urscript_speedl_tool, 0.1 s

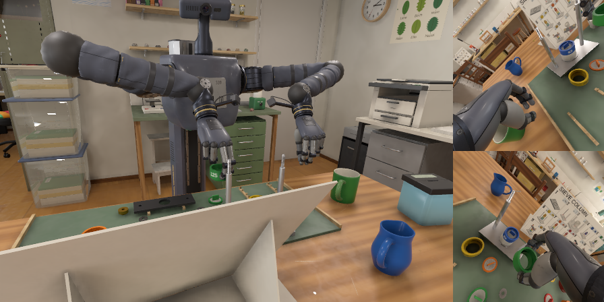R -12 255 627, -1 100 0, 45 0 -89, 50, tips 15 14 124, 24 79 125, 6 79 125, -10 43 56, -22 42 51. L 247 271 766, 0 100 0, -18 0 98, 11, tips 15 -34 124, 24 -60 125, 6 -60 125, -10 -40 66, -21 -40 59. Base. Camera 411, 1 31 95, 100 -2 0

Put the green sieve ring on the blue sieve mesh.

speedl(in_tool([0.195, 0.101, -0.029, 0.00, 0.00, 0.00]), a=5) # right
rq_move(163) # right
set_thumb([0.000, 0.000, 0.000]) # right
set_index([0.000, 0.000, 0.000]) # right
set_middle([0.000, 0.000, 0.000]) # right
set_ring([0.000, 0.000, 0.000]) # right
set_little([0.000, 0.000, 0.000]) # right
speedl(in_tool([0.000, 0.000, 0.000, 0.00, 0.00, 0.00]), a=5) # left
rq_move(226) # left
set_thumb([0.000, 0.000, 0.000]) # left
set_index([0.000, 0.000, 0.000]) # left
set_middle([0.000, 0.000, 0.000]) # left
set_ring([0.000, 0.000, 0.000]) # left
set_little([0.000, 0.000, 0.000]) # left
set_base([0.000, 0.000, 0.00])
